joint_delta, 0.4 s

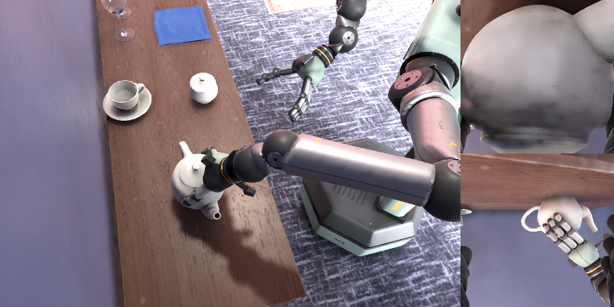R joints 106 -3 -94 114 -34 -37 39, 391 327 926, 37 82 -43, -92 40 -2, 126, tips 0 -75 145, 23 73 147, 0 73 146, -23 73 146. L joints 39 120 -46 108 -43 15 15, 451 634 884, 58 4 -81, -7 100 0, 126, tips 0 73 146, 23 -74 146, 0 -73 146, -23 -67 147. Torso joints 520. Camera 177 951 1697, 26 -44 -86, -86 -51 1

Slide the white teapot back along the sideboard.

R500501500501500499500500t500500500i500500499m500500500r500500500 L471492486372515601385487t500479505i500512504m500513504r500514503
